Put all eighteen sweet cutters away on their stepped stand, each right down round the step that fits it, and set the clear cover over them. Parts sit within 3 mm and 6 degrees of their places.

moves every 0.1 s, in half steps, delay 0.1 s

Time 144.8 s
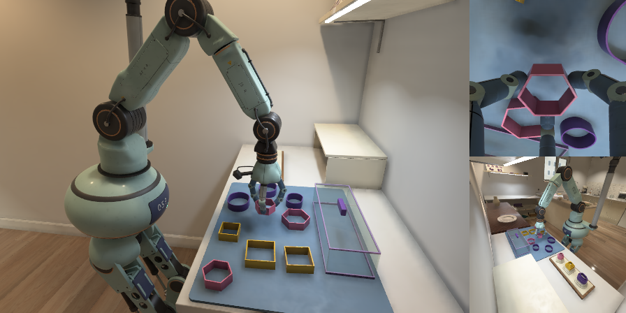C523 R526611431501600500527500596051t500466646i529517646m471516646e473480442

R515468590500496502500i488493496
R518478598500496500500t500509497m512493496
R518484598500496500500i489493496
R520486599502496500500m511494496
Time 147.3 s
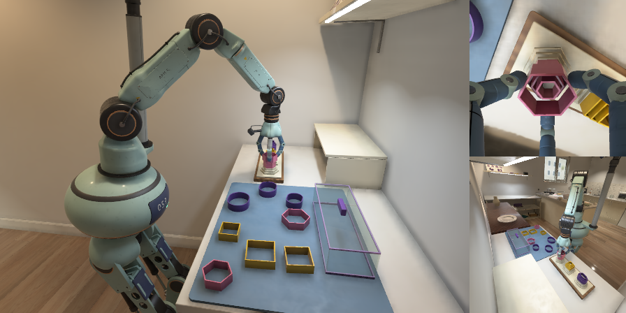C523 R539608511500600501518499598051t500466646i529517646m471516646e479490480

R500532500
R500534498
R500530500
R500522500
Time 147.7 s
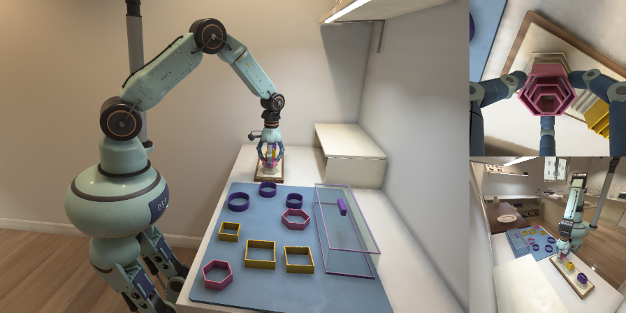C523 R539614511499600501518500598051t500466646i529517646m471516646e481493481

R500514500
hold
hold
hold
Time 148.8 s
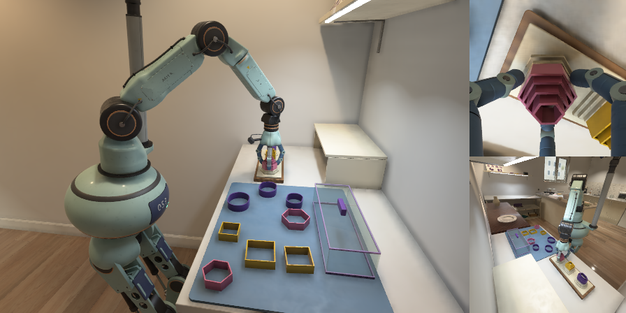C523 R539617511500600501518499598063t500459646i534519646m466519646e482494481

hold
hold
hold
R500496500
R500480500
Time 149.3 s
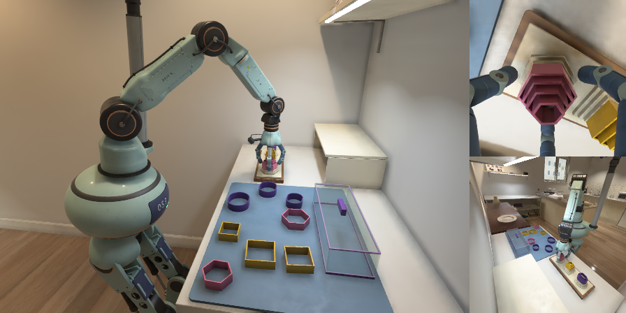C523 R539616511500600501518499598075t500455646i539523646m461523646e482494481

R501460496
R505444483500506500500
R510438467500514500500
R512456455500524500500
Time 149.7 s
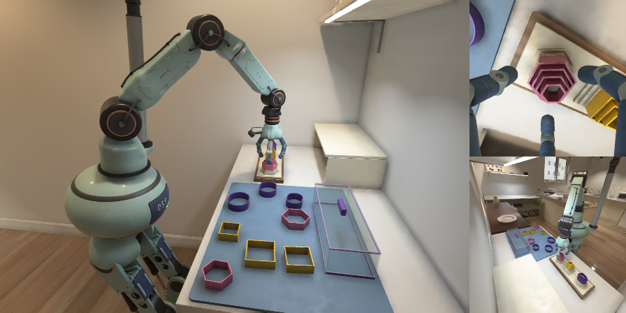C523 R540606507500600501523499597075t500455646i539523646m461523646e478488478

R513478449500534500500
R512494451500536502500
R512502453500536502500
R510506455498538500500
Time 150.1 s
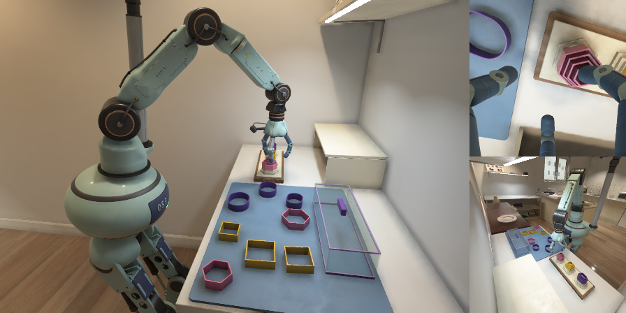C523 R542603497499600501547499588075t500455646i539523646m461523646e479487472

R509504457498538500500
R509504461500536500500
R508506463500536500500
R508506463498538500500
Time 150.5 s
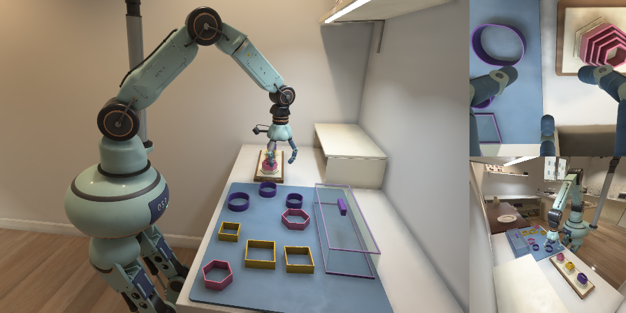C523 R544604488500600501570499572075t500455646i539523646m461523646e480487468

R510504463498538500500
R510504463500536500500
R508504463500536500500
R508504463498536500500
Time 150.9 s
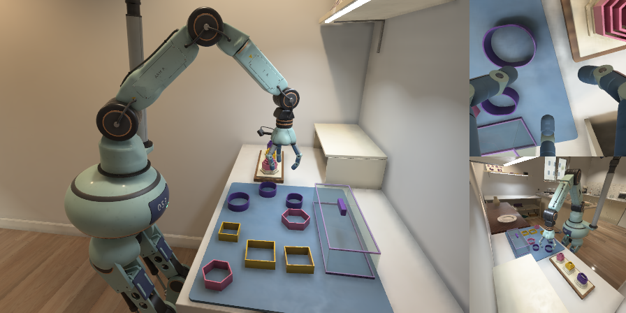C523 R547605480500600501587500549075t500455646i539523646m461523646e481487464

R508504463498536500500
R508504463500538500500
R508504463500538500500
R508506463500536500500
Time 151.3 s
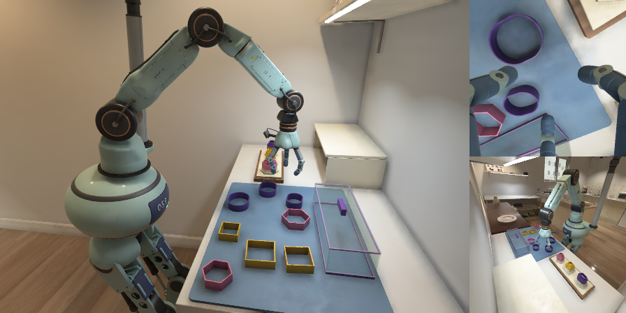C523 R549606471500600501597500523075t500455646i539523646m461523646e482488461

R511506461498536500500
R511506461498536500500
R509506459500538500500
R509508457500538500500
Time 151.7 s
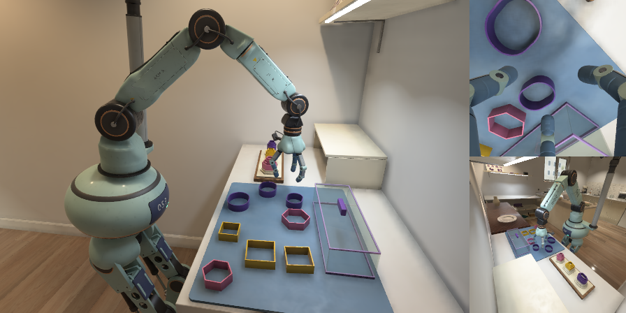C523 R551607463500600500600500495075t500455646i539523646m461523646e484490457

R512510453500538500500
R512516451498536500500
R512522453498534500500
R508526467500524500500
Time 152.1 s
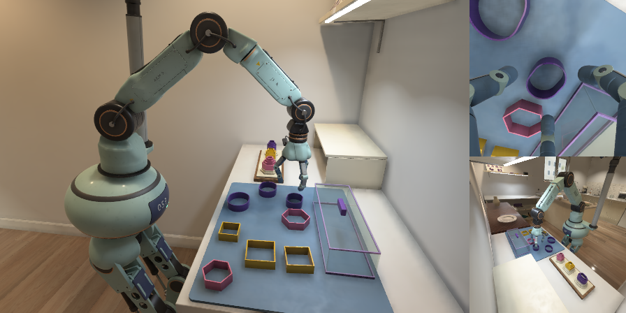C523 R554611453500600500595500468075t500455646i539523646m461523646e486493452

R503526480500512500500
R501518492
hold
R500500500
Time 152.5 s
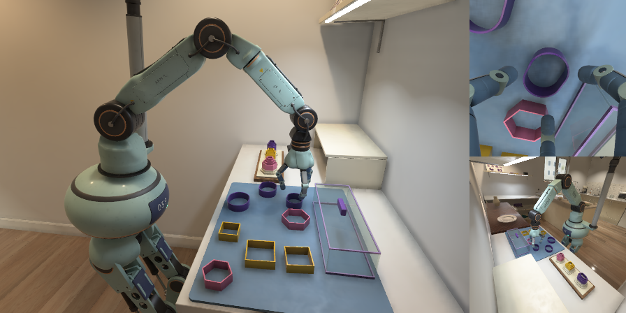C523 R554614450500600500593500463075t500455646i539523646m461523646e488495451

hold
R500502500
R500514500500502500500
R500526500
R500536500
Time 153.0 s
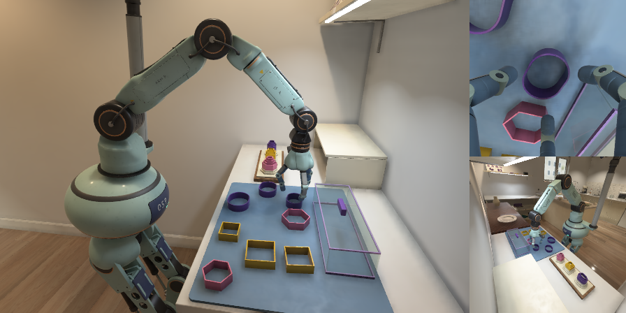C523 R554616450500600500593500462075t500455646i539523646m461523646e489496451

R500536500
R500532500
R500522500
R500512500
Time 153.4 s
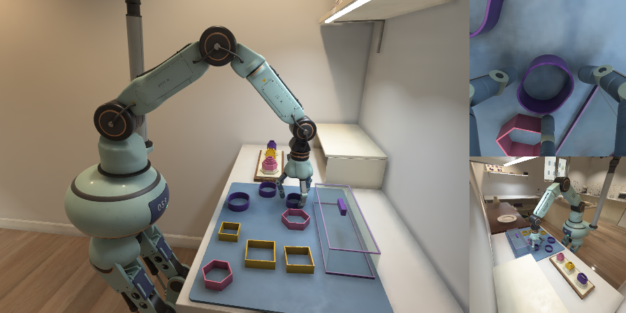C523 R554623450499600500593500462075t500455646i539523646m461523646e491500451

hold
hold
Rt500505501i496498501m504498501
hold
Rt500505500i496498500m504498500
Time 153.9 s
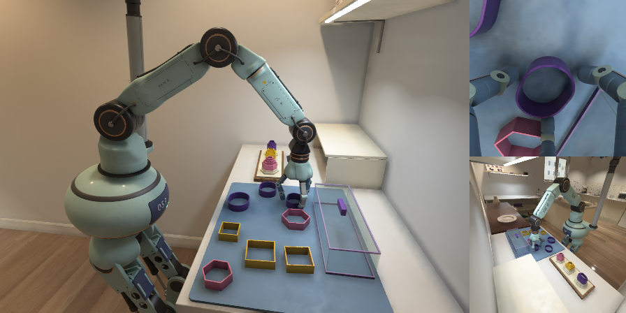C523 R554624450500600500593500462069t500458647i537521647m463521647e492501451

Rt500504500i496497500m504497500
Rt500509498i490494498m510494498
Rt500502500i497498500m503498500
Rt500507498i492495498m508495498
Rt500513497i485491495m515491495
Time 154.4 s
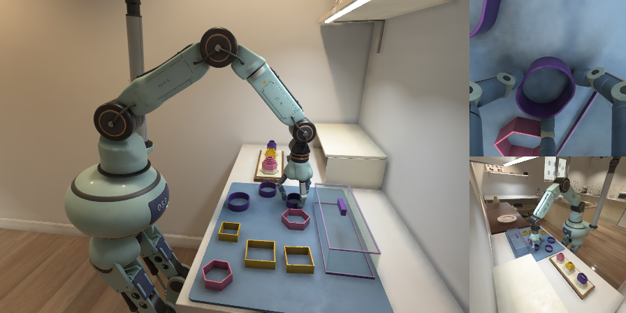C523 R554624450500600500593500462061t500462647i533519647m467519647e492501451

R500498500
R500482500t500509498i488493497m512493497
R499460504t500507498i491495498m509495498
R499440518t500505499i494496499m506496499
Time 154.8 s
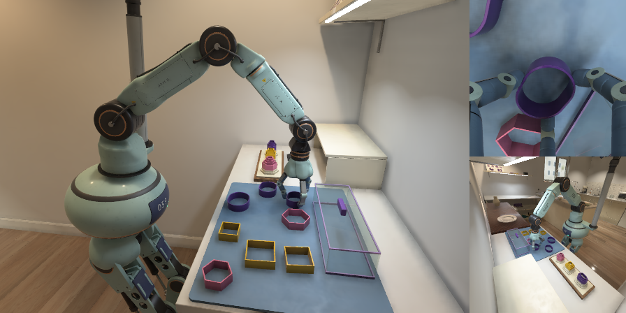C523 R554620450500600500593500462059t500463646i533519646m467519646e490499451

R500428538500498500500t500504499i495497499m505497499
R499440567
R497460589500496500500t500504499i496497499m504497499
R495478599500494502500i495497499m505497499
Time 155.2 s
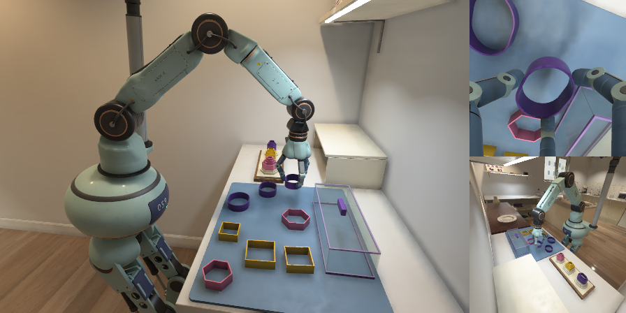C523 R554608461500600500593500463060t500463646i533519646m467519646e486492455

R497484603500494500500t500505499m506497499
R497490601500496500500i493496499
R497490603502494500500
R497490603502494500500m506496499
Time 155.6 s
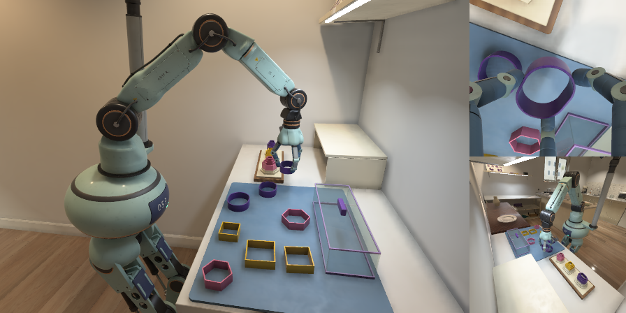C523 R552605486500600500595500468060t500463646i533519647m467519647e484492468

R495488603502494500500i494496498
R496488605500494500500
R496490605500492500500t500504499i495497499m505497499
R497490601502492500500i496497499
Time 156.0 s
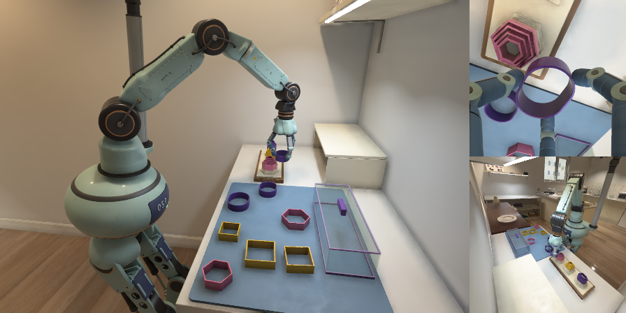C523 R551602509500600499596500473060t500462646i533519646m467519647e483495479

R495488601502494500500
R497488601500494500500t500505499i495497499
R497490603500494500500
R497490603502494500500i494496498m506497498
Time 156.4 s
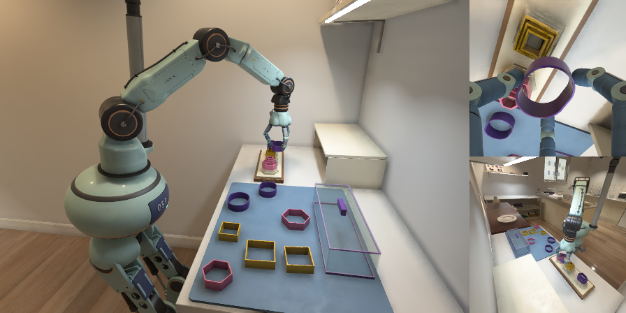C523 R550600531500600499597500477060t500462646i533519646m467519647e483501490

R497490603502494500500
R497494601
R495502601500496498500t500506499i493496499m507496499
R496520581500496498500t500507498i492495498m508495498
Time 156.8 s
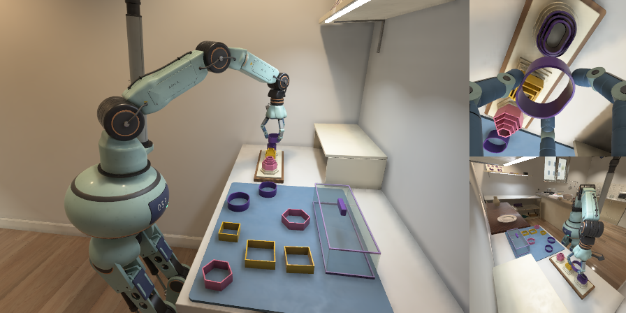C523 R549598551499600500598501480060t500462646i533519646m467519646e483508499

R498536557502496500500t500508498i491495498m509494498
R501540529t500507498m508495498
R501532508i492495498
R500518500
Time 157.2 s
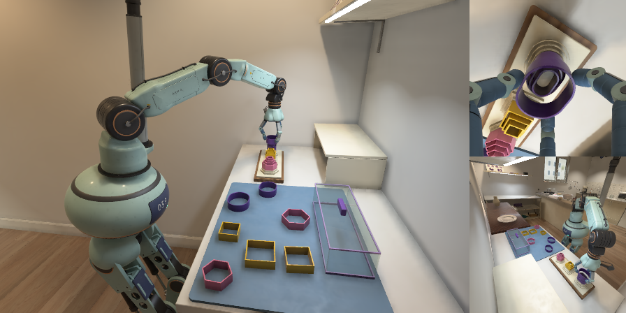C523 R548606561499600500598501483060t500463646i533519646m467519646e484521507

hold
hold
Rt500506499i493495498m507495498
R500502500
R500514500
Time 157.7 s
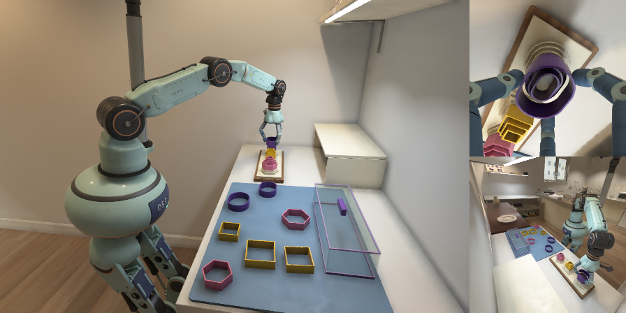C523 R548607561499600500598501483060t500463646i533519646m467519646e484521507

R500528500
R500534500
R500532500
R500528500
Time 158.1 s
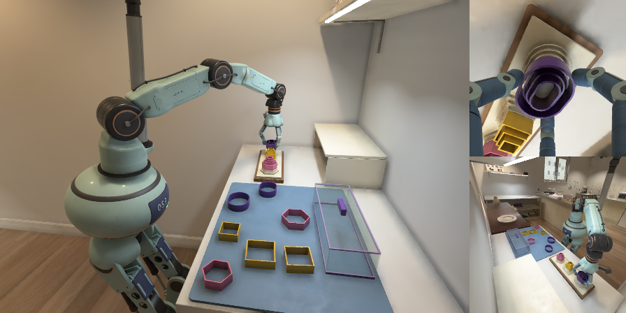C523 R548613561499600500598501483060t500462646i533518646m467518646e485525508

R500520500
R500510500
hold
hold
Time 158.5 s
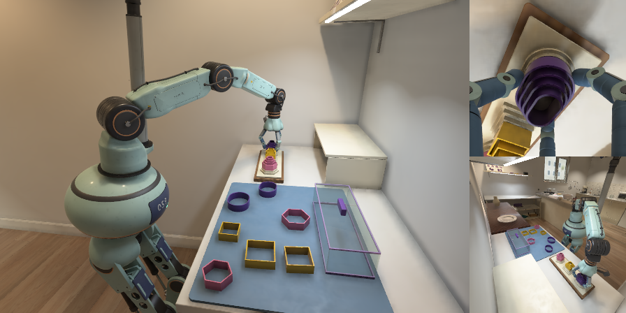C523 R548616561499600500598501483060t500462646i533518646m467518646e485526508

Rt500505499i495497499m505497499
Rt500502500i498499500m502499500
Rt500499500i501501500m499501500
Rt500497500i503502500m497501500
Rt500495500i504502500m496502500
Rt500492500i507504500m493504500
Ri505503500m495504500
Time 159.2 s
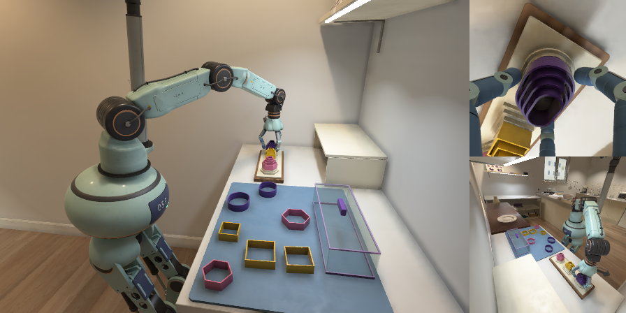C523 R548616561499600501598501483070t500457647i538521646m463521646e485526508

hold
Rm499501500
hold
R500496500
R500480500
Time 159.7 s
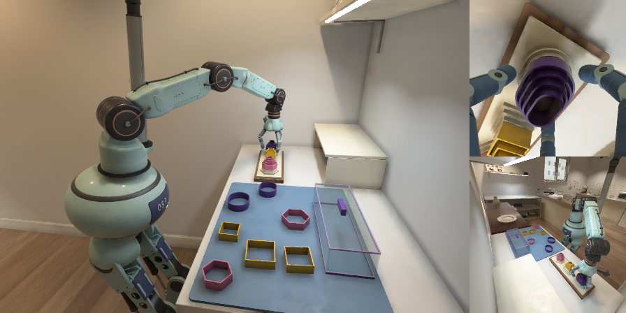C523 R548616561499600501598501483078t500453647i540523646m460523646e485526508

R499458496
R492440476
R482434450
R472452424
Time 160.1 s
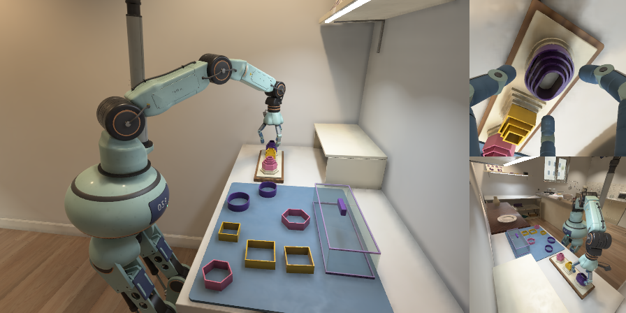C523 R546605556500600501598500483078t500453647i541523646m460523646e483513504

R467480405
R465496399
R463502396
R463504396
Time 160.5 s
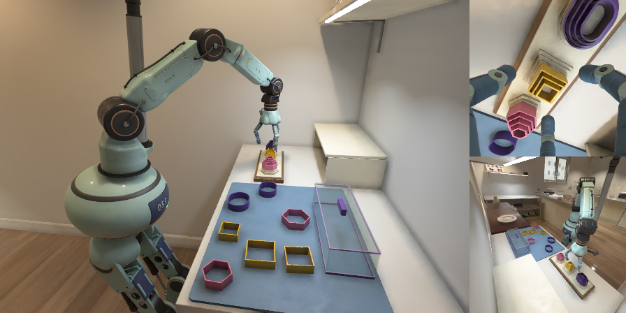C523 R540602537500600501598500483078t500453647i541523646m460523646e479499494

R463506396
R462504400
R464504401
R465504399
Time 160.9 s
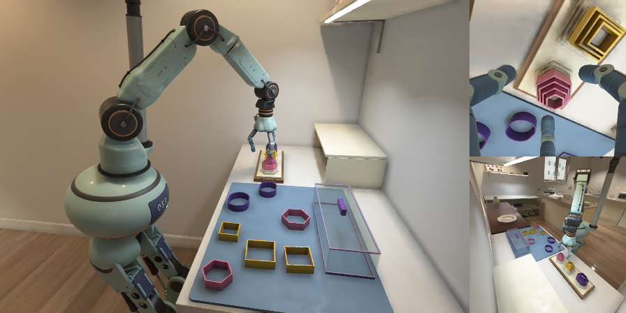C523 R532603512500600501598500483078t500453647i541523646m460523646e474484479

R463506394
R463506396
R463504398
R463504398
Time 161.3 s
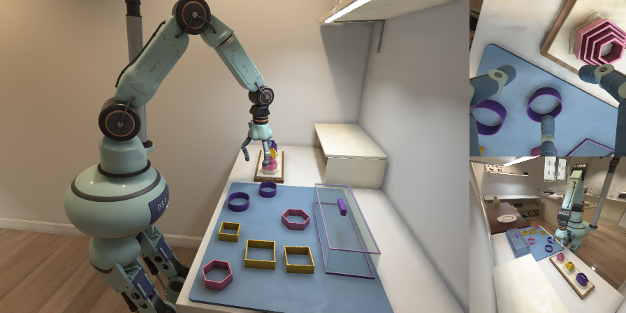C523 R524605489500600501598500483078t500453647i541523646m460523646e469477468

R465504399
R465504399
R465504399
R463506396
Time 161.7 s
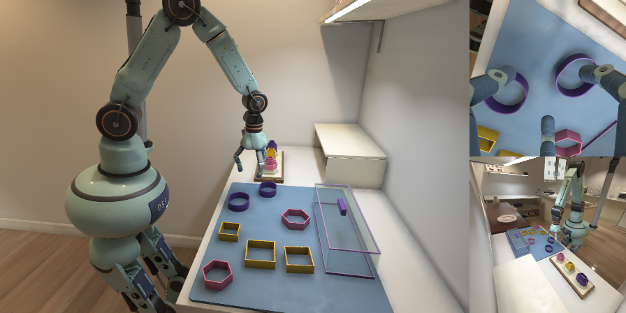C523 R517606467500600501598500483078t500453647i541523646m460523646e465473458

R463506396
R463506398
R465504399
R465504399
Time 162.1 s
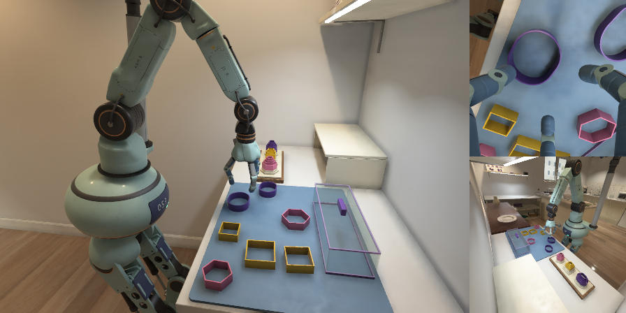C523 R509607444500600501598500483078t500453647i541523646m460523646e462471448

R465504399
R465506399
R466510401
R471516410
